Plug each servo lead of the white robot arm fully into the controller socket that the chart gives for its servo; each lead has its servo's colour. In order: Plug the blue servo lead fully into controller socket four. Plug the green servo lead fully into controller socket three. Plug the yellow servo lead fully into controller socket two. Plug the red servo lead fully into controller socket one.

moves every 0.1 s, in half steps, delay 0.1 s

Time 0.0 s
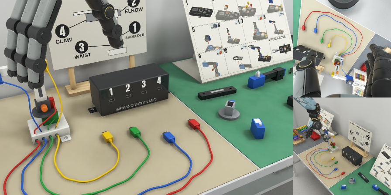C530 R471549375500600500433500426152t500408676i530590678m500590678r470590678e547406328

hold
Ri500503499r500503499
Ri500513494r500513494
Ri500520490r500520490
Ri500528482r500528482
Ri500522485r500522485
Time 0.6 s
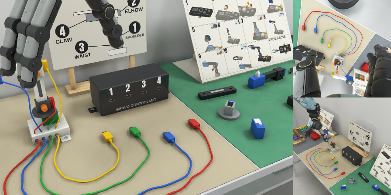C530 R471549375500600500433500426152t500408676i530609669m500590678r470609669e547406328

Ri500515489r500515489
Ri500508494r500508494
hold
hold
R506502504t500504500m500497500
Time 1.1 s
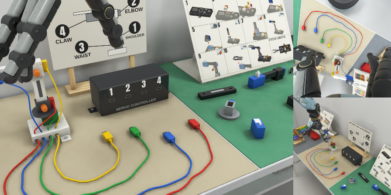C530 R471549375500600500433500426152t500407676i530624658m500590678r470624658e547406328

R515504509t500507500m500493500
R529508516t500510500m500490500
R538510523502502502500t500511500m500489500
R546514530t500510499m500490499
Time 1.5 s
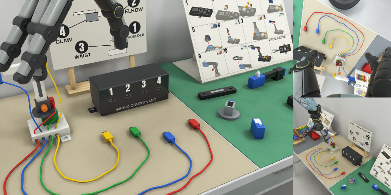C530 R476551378499600501432500426139t500417676i530624658m500580679r470624658e550405329

R552518532t500508499m500489499
R554524532t500506499m500489499
R554526532502502502500t500506500m500489500
R552528532t500507500m500489500
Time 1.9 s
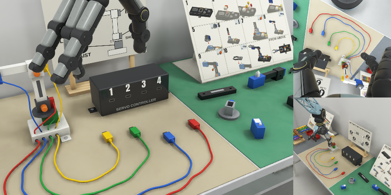C530 R488556385498600501432500427117t500426676i530624658m500566678r470624658e554406332

R550530532502502502500t500508500m500489500
R550536532t500509500m500489500
R548540528502502500500t500509500m500488500
R544542528t500509500m500488500
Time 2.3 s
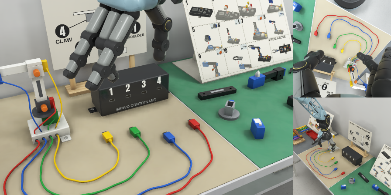C530 R498563392497600502431500428095t500435676i530624658m500553678r470624658e557408337

R542546525504502502500t500509500m500488500
R540550523t500509500m500488500
R536552521t500509500m500488500
R530556520502500502500t500509500m500488500
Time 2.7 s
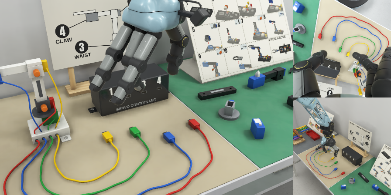C530 R506574397496600503430500428072t500444676i530624658m500539678r470624658e558412344

R529560518502502502500t500510500m500488500
R525562514502502502500t500511500m500489500
R517562511t500512500m500496500
R515564509502502500500t500512500m500496500
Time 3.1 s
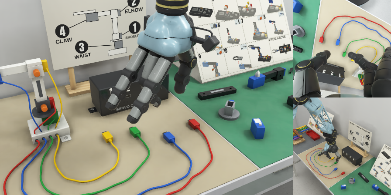C530 R512587400495600504430500429048t500455676i530624658m500527678r470624658e556419353

R511566507504502502500t500512500m500497500
R508560503t500512500
R506550500m500500501
R504538500t500506498i500499500m500490497r500499500
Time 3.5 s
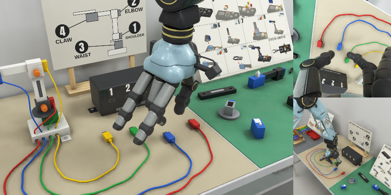C530 R514600401494600506429500429033t500468676i530624658m500525678r470624658e552426360

R502528500502502500500t500501500i500501499m500499500r500501499
R500516500t500504500
Rt500504499i500503497m500497499r500503497
Rt500511497i500499501m500485495r500499501
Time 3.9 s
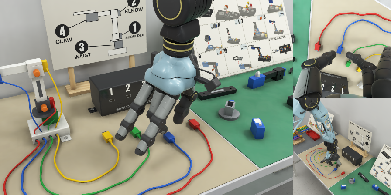C530 R514604401494600506429500430027t500472676i530622660m500522677r470622660e549429362

Rt500501500i500503497m500502500r500503497
Rt500500501i500505496m500507502r500505496
R502506502i500505496r500505496
R504518504
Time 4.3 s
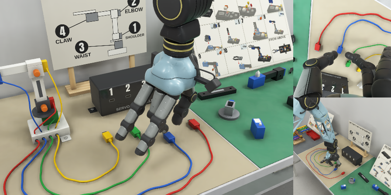C530 R514604401494600507429500430025t500474675i530624658m500522677r470624658e549429362

R504530504
R502534502i500501499r500501499
R500532502i500502498r500502498
R500528500500502500500
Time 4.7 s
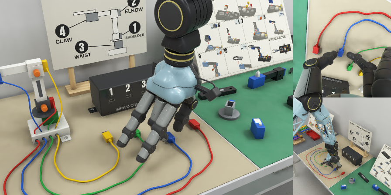C530 R514611402494600506429500430027t500474676i530623659m500524678r470623659e547434366

R500522500
R502516500
R500508500
hold
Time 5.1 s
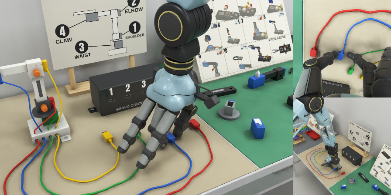C530 R515613402494600507428501431026t500475675i530623659m500524678r470623659e545436367

Rt500499501
hold
hold
R500504498t500498501
R500500496i500502498r500502498
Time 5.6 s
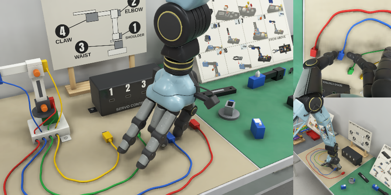C530 R514613402495600507428501431026t500475675i530623659m500524678r470623659e545436367

Rt500503500m500497500
Rt500505500m500496500
R500500498m500496500
Rt500505500m500496500
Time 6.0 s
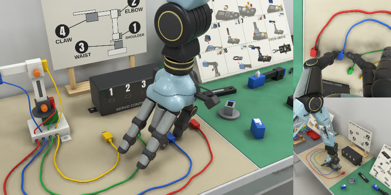C530 R515613402495600507428501431021t500476676i530622660m500521678r470622660e545436366

Rt500505500m500496500
Rt500505500m500496500
Rt500502500m500499500
Rt500509496i500501499m500487495r500501499
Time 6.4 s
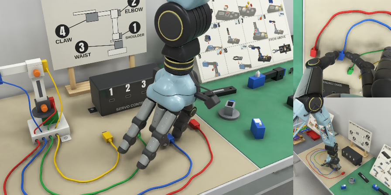C530 R515613402494600507428501431017t500479676i530622660m500519678r470622660e545436366

Rt500517492i500497502m500475488r500497502
Rt500523489i500494505m500467483r500494505
Rt500521490i500492506r500492506
R500500500i500494504r500494504
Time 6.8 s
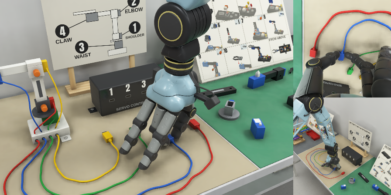C530 R514613401494600506428500431012t500482675i530614666m500517677r470614666e545436367

R500502500i500495503r500495503
Rt500520491i500499501m500468484r500499501
hold
hold
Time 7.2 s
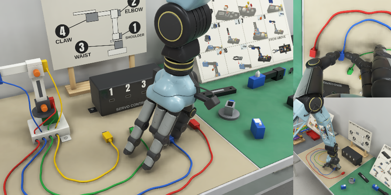C530 R514614401494600506428500431012t500482675i530606672m500517677r470606672e545436367

hold
hold
R500496500
R500488502
R502474506500502500500
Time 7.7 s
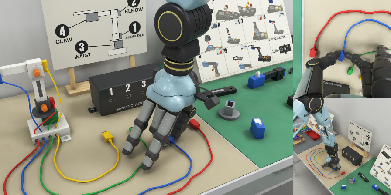C530 R514613402494600506428500431012t500482675i530608670m500517677r470608670e546435366

R505462514500504500500
R507456533500506500500
R510456557500508500500
R510466575500508500500
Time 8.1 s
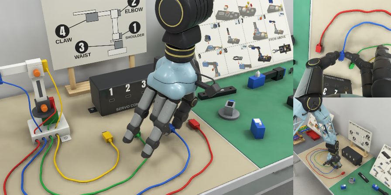C530 R515605406495600507426501433012t500482675i530608670m500517677r470608670e552431365

R509480587500508500500
R505494591500508502500
R501504592500508502500
R496510582500508500500
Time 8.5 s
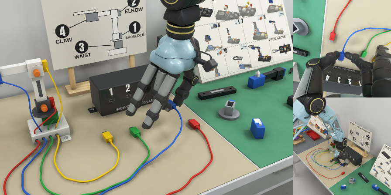C530 R517602425495600507422500438012t500482675i530608670m500517677r470608670e559436371

R489512565500506500500
R486510547502504500500
R489506533502504500500
R493504517
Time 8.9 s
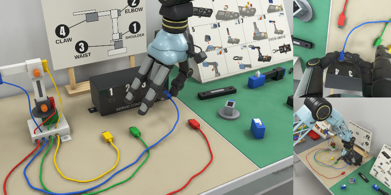C530 R515604438495600507419500441012t500482675i530608670m500517677r470608670e558442376

hold
hold
hold
R500500500
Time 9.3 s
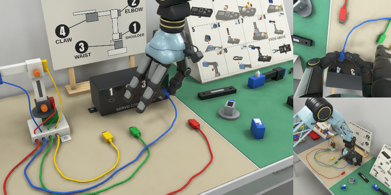C530 R514604439495600507419500442012t500482675i530608670m500517677r470608670e558443376

R499500508500500504500
R499500516498500506500
R499500516498502506500
R495500512
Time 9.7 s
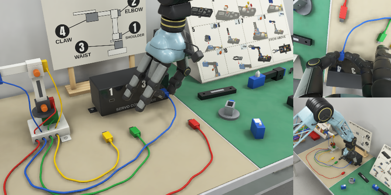C530 R514604441492600506419497442012t500482675i530608670m500517677r470608670e561445378

R495500510500498500500
R495500510500496500500
R495500512e494506504
R495498514
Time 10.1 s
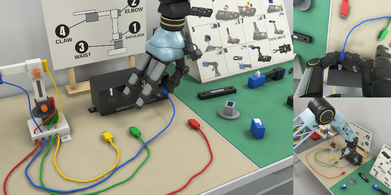C530 R513604443492600505419497441012t500482675i530608670m500517677r470608670e561446379

R493498515
R493500517
R493500513
hold
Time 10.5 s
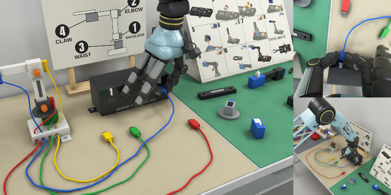C530 R513604445492600505419496441012t500482675i530608670m500517677r470608670e560447380

hold
R498500504t500515494i500500499m500474488r500500499
R500500500t500505498m500491497
R500500500500500500500t500499500m500500501
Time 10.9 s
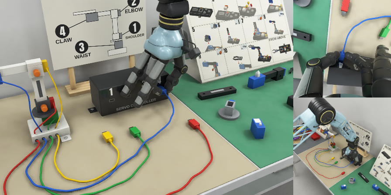C530 R513604444492600505419497441012t500482675i530606671m500517677r470606671e560446379

R500500500i500503498m500501500r500503498
R500500500t500499500
Rm500500499
Rt500497500m500502500
Rt500496500m500503500
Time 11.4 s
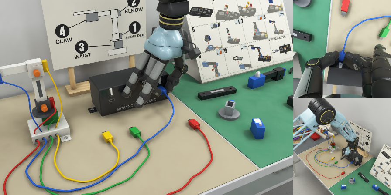C530 R513604444492600505419496441017t500479675i530604673m500520678r470604673e560446379

R502492494m500503499
R501484486500498500500i500508495m500502500r500508495
R496478472502496500500t500498500i500510493m500502500r500510493
R487476459502494498500t500498501i500516488r500516488
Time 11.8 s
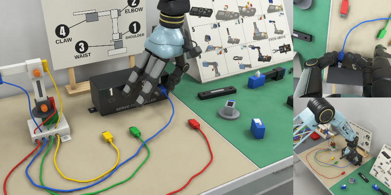C530 R513601441492599506420497440024t500476675i530608670m500523677r470608670e561443377

R475480440500492498500i500511492r500511492
R464484427500490498500i500509493r500509493
R458494420500488498500
R456502420500488498500i500505496r500505496
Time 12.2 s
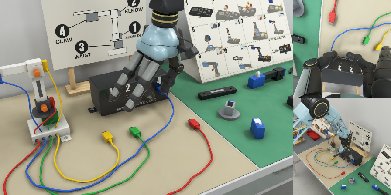C530 R506598427492600506425498434026t500474676i530617663m500523677r470617663e555436370

R454512422500490498500i500505496r500505496
R456518426500490498500i500505496r500505496
R461524439500492498500i500505495m500501501r500505495
R470526453500494498500
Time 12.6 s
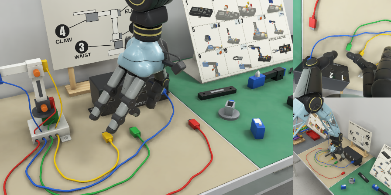C530 R497602412493600506429500429026t500474676i530622660m500524678r470622660e545434365

R480526470500494498500i500503497r500503497
R491524483i500505496r500505496
R498514494
Ri500504496r500504496
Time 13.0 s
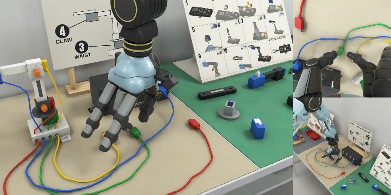C530 R494607408494600506431500427027t500474676i530624658m500525678r470624658e540436365

Ri500501499r500501499
hold
R500502500
R498514502
R498524502
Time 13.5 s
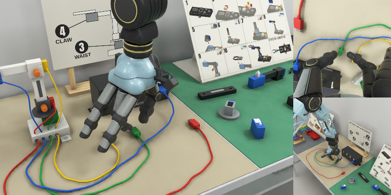C530 R494607408494600506431500427027t500474676i530625657m500525678r470625657e539437365

R500530500
R500526500
R500520500
R500514500
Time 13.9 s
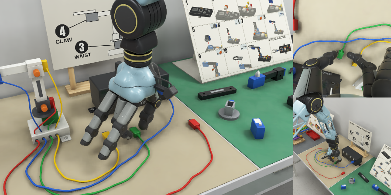C530 R494612408494600506431500427027t500474676i530625657m500525678r470625657e537441368

hold
Rt500499500
Rm500499500
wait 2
R502502498
R502498498t500501500m500497499
Rt500505500m500494500
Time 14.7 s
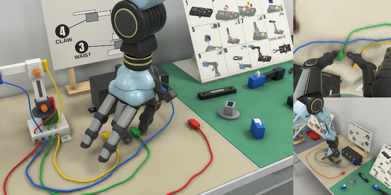C530 R494613408494600506431500427027t500474676i530625657m500524678r470625657e537441368

R500500498
Rm500495500
Rt500505500m500495500
Rt500505500m500495500
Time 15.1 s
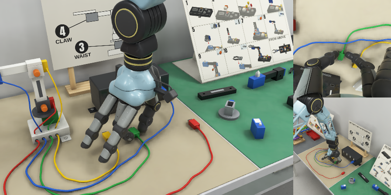C530 R494613408494600506431500427018t500478676i530625657m500519678r470625657e537441367

Rt500503499i500499501m500494498r500499501
Rt500511495i500495504m500481491r500495504
Rt500519491i500493506m500469484r500493506
Rt500522490i500493506m500468483r500493506
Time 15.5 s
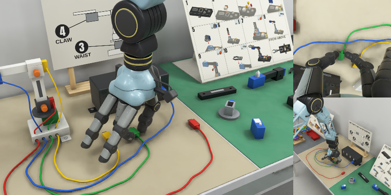C530 R494613408494600506431500427013t500479676i530622659m500516678r470622659e537441367

Rt500522490i500492506m500468483r500492506
Ri500492506r500492506
Ri500492506r500492506
R500502500t500521491i500492505r500492505
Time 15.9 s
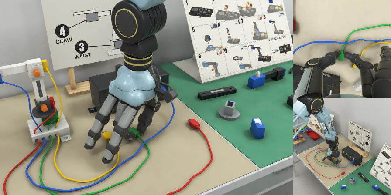C530 R494613408494600506431500427012t500481675i530613666m500516677r470613666e537441367

Ri500492505r500492505
Ri500493504r500493504
Ri500492504r500492504
hold
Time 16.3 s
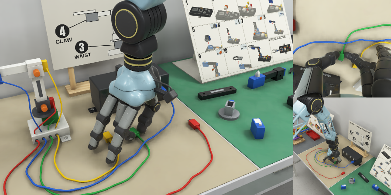C530 R494614408494600506431500427012t500481675i530605672m500516677r470605672e537441367

R500500500i500494503r500494503
R500492500i500494503r500494503
R502482502
R508466507500504500500
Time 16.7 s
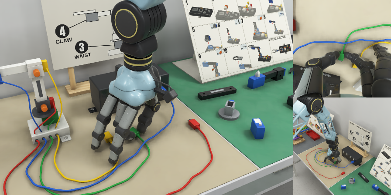C530 R494612408494600506431500427012t500481675i530597675m500516677r470597675e538440367

R515456515500508500500
R525452536500510502500
R538458557500512500500
R542474576500514500500
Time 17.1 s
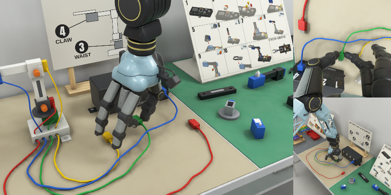C530 R498604413494600507427500431012t500481675i530595676m500516677r470595676e545435366

R536494581498514500500
R522508576498512500500
R509512565500508500500
R499512544502506500500
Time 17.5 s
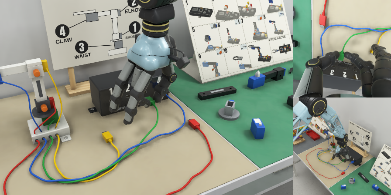C530 R504603429495600506421500438012t500481675i530595676m500516677r470595676e551440373

R494508526502504500500
R495504512
hold
hold
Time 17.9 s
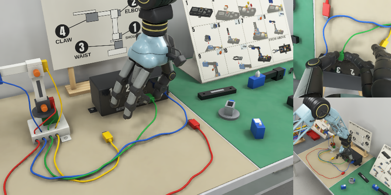C530 R504604434495600507420500440012t500481675i530595676m500516677r470595676e550443374

hold
hold
R500500502
R497500508500502502500
R497500512498504504500
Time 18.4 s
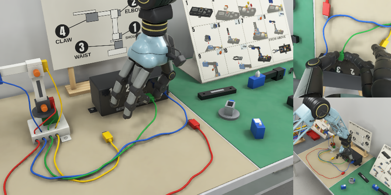C530 R504604434495600507420500440012t500481675i530595676m500516677r470595676e551443375

R497500514
R497500512
R495500510
R495500510500498500500
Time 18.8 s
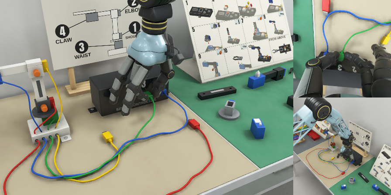C530 R502604437493600506419498442012t500481675i530595676m500516677r470595676e552445376

R495500512
R495500514
R493500515
R491498517
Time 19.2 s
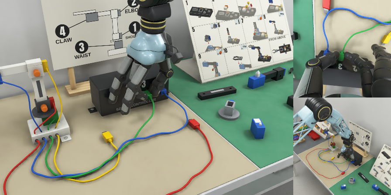C530 R502604438494600506419498441012t500481675i530595676m500516677r470595676e552446377

R493500513
hold
hold
R498500504t500511496m500483493
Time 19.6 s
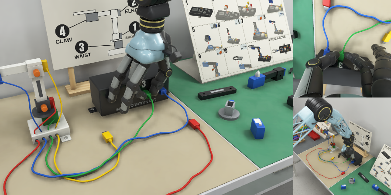C530 R502604439494600505419498441012t500481675i530595676m500516677r470595676e552446377

R500500500t500499500m500499500
R500500498m500501500
R500500500t500499500
hold
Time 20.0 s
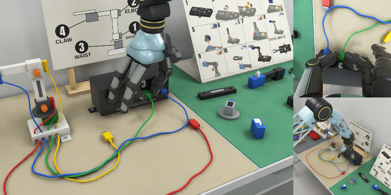C530 R502604439493600506419498441016t500479675i530595676m500518678r470595676e552446377

Rt500499500m500500499
Rt500495500m500503500
R502500500m500504500
R502492494
R499484486500498500500t500499500i500511494m500503500r500511494
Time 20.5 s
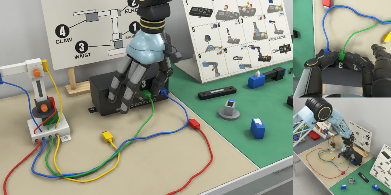C530 R502604439493600506419498441022t500476675i530595676m500521678r470595676e552445376

R490478471500496500500i500514492r500514492
R481476456500494500500t500499500i500517490r500517490e482470471
R467480439500492498500i500516489r500516489e471468464
R454484428500490498500i500513491r500513491e463470463
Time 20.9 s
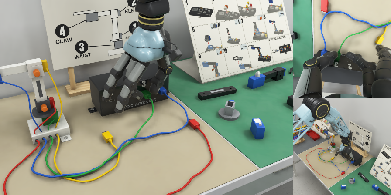C530 R499599432493600506421498438026t500475675i530609668m500523678r470609668e549439371

R446494423500490498500i500511492r500511492e457478466
R444504423500492498500i500508494r500507494e452486468
R444512425500490498500i500505496r500505496e450494470
R443516429500490500500e448498474
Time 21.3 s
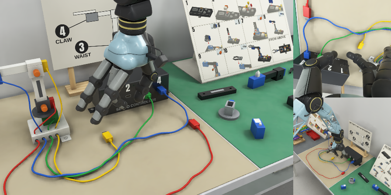C530 R488599416494600506426500433026t500474675i530623658m500524678r470622659e539436364

R451522440500492500500e451506480
R462528453500494500500
R476528470500494500500
R487522485
